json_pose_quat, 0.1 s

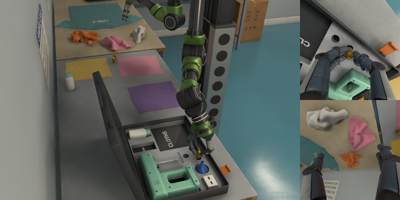R 278 -548 243, 18 -29 -94, 36 91 -21, 126, tips 0 -75 146, 12 74 147, -12 74 147. L 186 649 58, 0 0 -100, -57 82 0, 10, tips 0 13 145, 12 -13 146, -12 -14 146. Base. Camera 563 1454 884, -18 -81 -56, -98 22 0
{"right": {"position": [0.278, -0.548, 0.243], "rotation": [0.115, 0.169, 0.971, -0.128], "gripper": 0.126, "thumb": [0.000, -0.075, 0.146], "index": [0.012, 0.074, 0.147], "middle": [-0.012, 0.074, 0.147]}, "left": {"position": [0.186, 0.649, 0.058], "rotation": [0.001, -0.301, 0.954, -0.001], "gripper": 0.010, "thumb": [0.000, 0.013, 0.145], "index": [0.012, -0.013, 0.146], "middle": [-0.012, -0.014, 0.146]}, "base": [0.000, 0.000, 0.000]}

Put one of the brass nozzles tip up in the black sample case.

{"left": {"position": [0.185, 0.649, 0.051], "gripper": 0.000, "thumb": [0.000, 0.004, 0.141], "index": [0.012, -0.006, 0.144], "middle": [-0.012, -0.004, 0.143]}}
